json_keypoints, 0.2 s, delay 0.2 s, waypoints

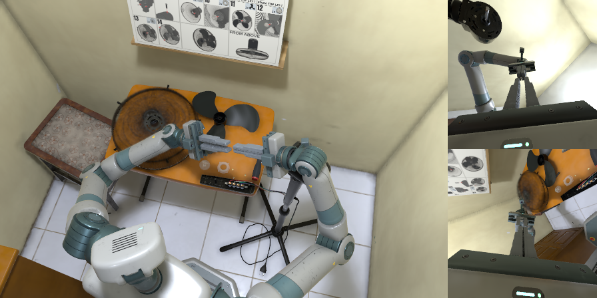R 527 4 1104, 0 87 -50, -50 -44 -75, 1. L 523 47 1085, 0 -87 50, 50 43 75, 13. Base. Camera 29 -257 2259, 37 23 -90, 48 -88 -3
{"right": {"points": [527.2, -99.6, 1164.3, 532.1, 9.0, 1112.3, 521.5, -0.4, 1096.2]}, "left": {"points": [523.4, 150.8, 1025.2, 531.6, 54.0, 1097.6, 515.2, 39.7, 1072.8]}, "base": [0.0, 0.0, 0.000]}

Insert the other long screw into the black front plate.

{"right": {"points": [527.1, -100.5, 1165.0, 532.5, 8.5, 1113.8, 520.7, -1.8, 1096.0]}, "left": {"points": [524.5, 140.0, 1027.7, 532.3, 43.0, 1099.8, 516.0, 28.8, 1074.8]}, "base": [0.3, 0.3, 0.000]}
